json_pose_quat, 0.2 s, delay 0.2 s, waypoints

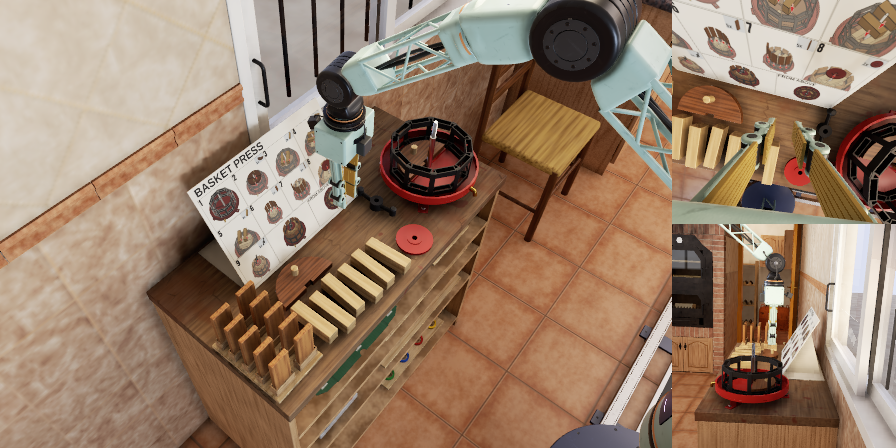R 964 97 1008, 0 -1 -100, 11 -99 1, 32. Camera 375 819 2051, 41 -47 -78, -77 -64 -1
{"arm": {"position": [0.964, 0.097, 1.008], "rotation": [0.004, 0.999, 0.053, -0.002], "gripper": 0.032}}

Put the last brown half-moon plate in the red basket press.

{"arm": {"position": [0.958, 0.197, 0.988], "rotation": [0.000, 0.999, 0.044, -0.001], "gripper": 0.036}}
